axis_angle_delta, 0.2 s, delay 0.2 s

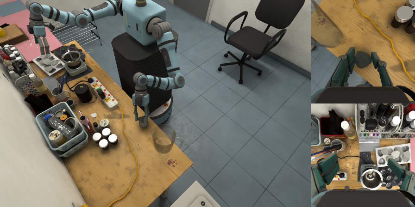R 611 -212 293, 33 0 -94, 0 -100 0, 120. L 389 443 89, 34 38 -86, 58 -80 -13, 44. Camera 668 895 976, -38 -44 -82, -76 65 0

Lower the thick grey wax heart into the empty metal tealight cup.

right position: 0.1 0.0 -0.1
left position: -0.2 0.0 -1.7; rotation: -0.20 0.35 -0.92 1.5; gripper: 3.9
